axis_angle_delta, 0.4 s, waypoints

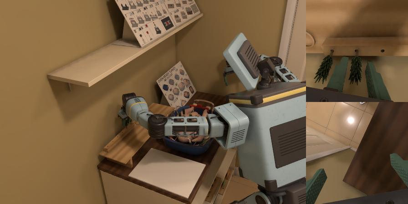R 593 -204 226, -27 -10 -96, 21 96 -16, 110. L 546 640 159, 31 12 -94, -39 92 -1, 31. Base. Camera -855 936 1097, 82 -29 -49, -36 -93 -7

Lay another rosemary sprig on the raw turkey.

right position: 0.0 0.0 0.0
left position: 0.0 0.0 0.0; gripper: 2.5
base: 0.0 0.0 0.0
